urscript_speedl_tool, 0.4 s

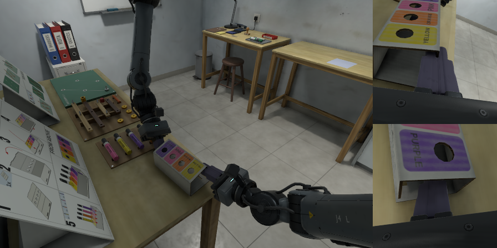R -80 511 520, 34 63 -70, -74 -27 -61, 0. L 49 478 437, -64 22 74, 72 -16 67, 2. Base. Camera 1332, -1 58 81, 100 1 0

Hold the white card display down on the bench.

speedl(in_tool([0.000, 0.000, 0.000, 0.00, 0.00, 0.00]), a=5) # right
rq_move(255) # right
speedl(in_tool([-0.015, -0.006, 0.003, 0.08, 0.01, 0.33]), a=5) # left
rq_move(255) # left
set_base([0.000, 0.000, 0.000])
